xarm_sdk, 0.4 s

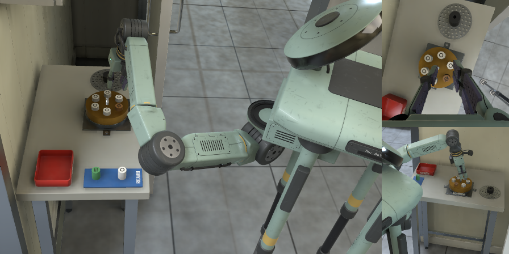R 721 -27 982, 27 -15 -95, -72 -69 -10, 34. Camera 205 1013 1919, 17 -70 -69, -93 -34 12
arm.set_servo_cartesian([720.6, -26.5, 982.2, -174.0, -17.0, -48.2])
arm.set_gripper_position(239)

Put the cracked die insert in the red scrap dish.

arm.set_servo_cartesian([699.5, 0.1, 961.7, -180.0, -18.3, -57.8])
